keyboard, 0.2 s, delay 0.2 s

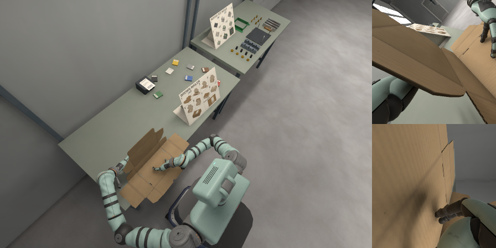R -42 1254 358, -44 76 47, -76 -4 -65, 81, tips 11 -11 103, 17 90 104, 3 89 105. L -254 1170 321, 5 97 25, -47 25 -85, 25, tips 45 -88 63, 22 -121 81, 4 -129 86. Base. Camera 2045, 10 87 48, 99 -11 0

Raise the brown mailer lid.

R> x7 thumb 1 0 0 L> d28 f8 s20 k4 e3 l5
